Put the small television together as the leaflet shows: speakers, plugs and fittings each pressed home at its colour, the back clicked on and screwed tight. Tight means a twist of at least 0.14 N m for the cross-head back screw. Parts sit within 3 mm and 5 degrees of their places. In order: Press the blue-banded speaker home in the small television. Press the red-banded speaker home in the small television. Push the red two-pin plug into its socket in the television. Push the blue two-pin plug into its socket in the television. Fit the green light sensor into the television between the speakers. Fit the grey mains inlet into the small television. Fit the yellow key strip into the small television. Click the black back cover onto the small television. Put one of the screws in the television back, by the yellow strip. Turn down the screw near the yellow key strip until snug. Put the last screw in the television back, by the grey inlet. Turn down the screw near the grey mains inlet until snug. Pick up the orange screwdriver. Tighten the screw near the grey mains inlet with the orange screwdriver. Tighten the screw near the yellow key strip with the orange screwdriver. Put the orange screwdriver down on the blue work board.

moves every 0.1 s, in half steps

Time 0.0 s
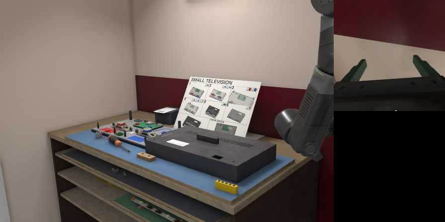C513 R638566467599507514485512598110e590479423

R500498498
R500494498
R500480498e500480498
R500464498e500464500
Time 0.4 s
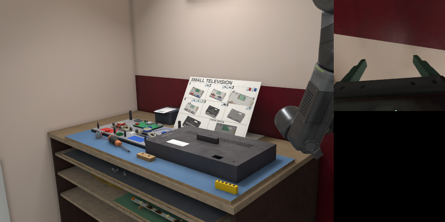C513 R638564467599507514485513598110e590478422

R500456498e500456500
R500460498e500460502
R500472498e499470504
hold
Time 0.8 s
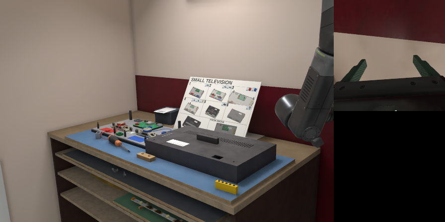C513 R638556467599507514485512598110e590469423

hold
hold
hold
hold
hold
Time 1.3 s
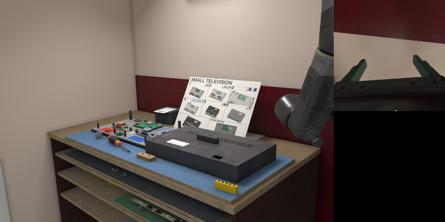C513 R638556467599507514485512598110e590469423

B501503498
B502507496
B504511494
B505514492
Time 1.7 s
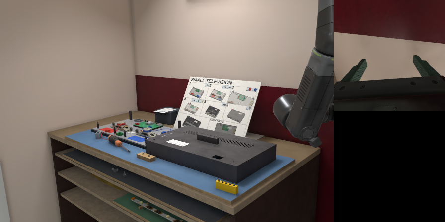C513 R637556467599507513486512598110e588469423

B506519489
B507523487
B509527485
B510530482
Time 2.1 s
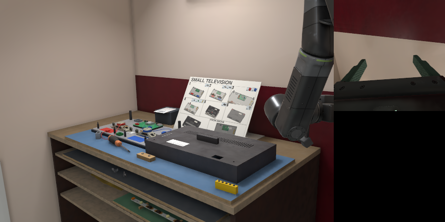C513 R631556466599507508491512599110e581469424

B512533480
B513537478
B514541476
B515544474
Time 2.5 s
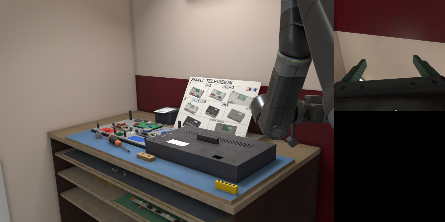C513 R621556465600507501498512599110e569469427

B517547473
R500498498 B518550471
B519553469
B519555467
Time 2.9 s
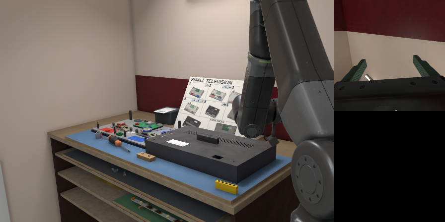C513 R609555465599507492507512599110e554469431

B520558466
B521560465
B523562463
B523564462
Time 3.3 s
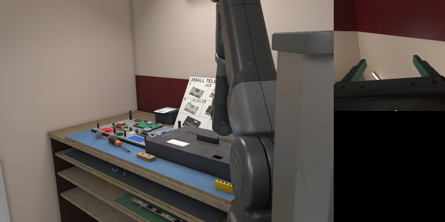C513 R594555466598507481518512598110e535469439

B524566461
B524567461
B525568460
B525569459
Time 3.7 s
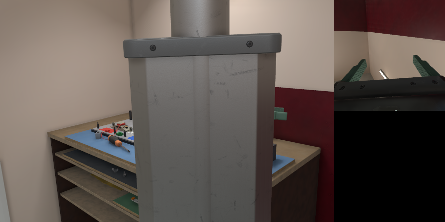C513 R577555469595507470529512595110e516469449

B525570458
B526570458
B526571458
B526571459
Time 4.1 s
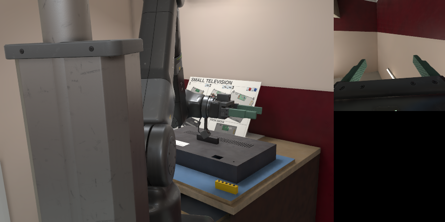C513 R560555475590507458541512590110e498469462

B526571459
B526570458
B525570458
B525569459
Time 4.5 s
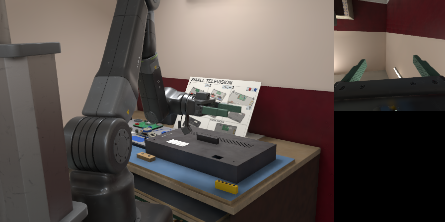C513 R546555482585507448551512585110e481469478

B524568460
B524566461
B523565462
B523564463
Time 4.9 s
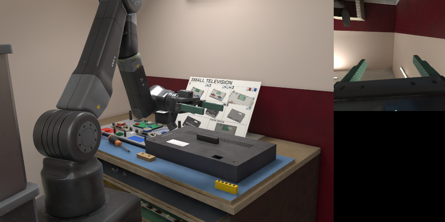C513 R530555492577507437562512578110e466469495

B522562463
B522560465
B521557466
B519554468
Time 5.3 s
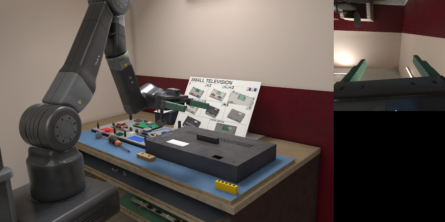C513 R520555500571507430569512571110e456469512

B518552469
B517550471
B516547473
B515543475
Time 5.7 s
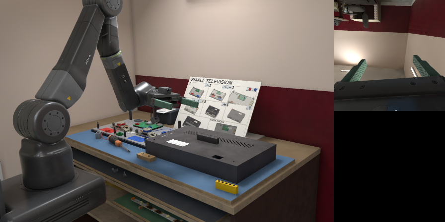C513 R510555510564507423576512564110e448469526

B514539476
B513536478
B511533481
B510530483
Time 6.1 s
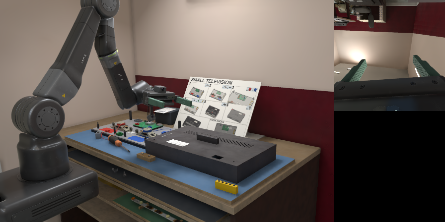C513 R505555516559507420580512559110e443469537

B509526485
B507522487
B506517490
B504513492
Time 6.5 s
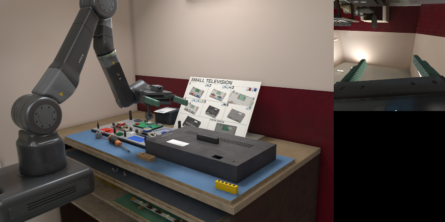C513 R502555520556507418581512557110e441469544

B503510494
B502506497
hold
hold
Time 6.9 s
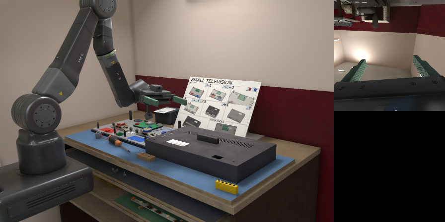C513 R501555521555507417582512556110e440469546

hold
hold
hold
R489488512511498496500
R478478529527498490500
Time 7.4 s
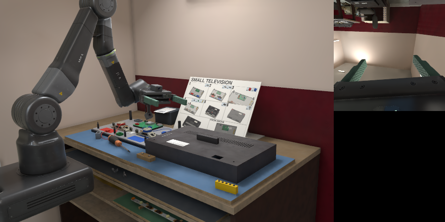C513 R501555522556509418582510556110e438468545

R458470559550496483500
R444470588571496479500
R431476608586498479500
R424488618590500483500
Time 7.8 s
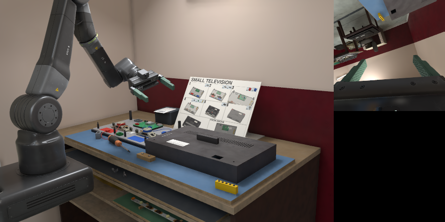C513 R489549540561538431579470553110e417456537

R422496624593506490500
R421500625591510499460
R419502627589516505460
R417504627586520512460
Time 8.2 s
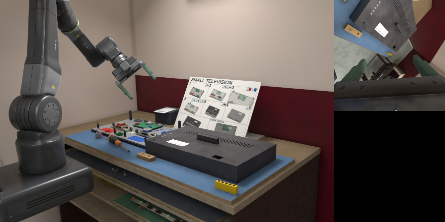C513 R472549567560572465580442516110e403450525

R414508628581524519500
R415510626576528525500
R415514626572532531460
R416516625565536534480
